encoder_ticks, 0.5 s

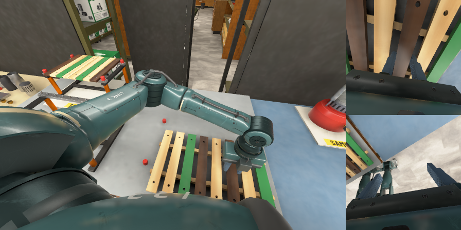R joints -9 99 25 122 -74 99 -145, 329 -378 260, 0 0 -100, 0 -100 0, 110. L joints 78 9 -98 93 78 -81 103, 393 -36 39, -1 0 -100, 30 -96 0, 34. Torso joints 389. Base. Head 30 45. Camera 100 40 520, 62 35 -70, 49 -87 0
1945,3175,2332,3431,1206,3169,404,110,2941,2149,930,3104,2938,1129,3219,34,389,0,0,2048,2385,2557

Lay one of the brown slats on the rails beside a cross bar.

1946,3175,2332,3431,1206,3169,404,110,3003,2311,957,3298,2980,1091,3239,1,389,0,0,2048,2384,2557
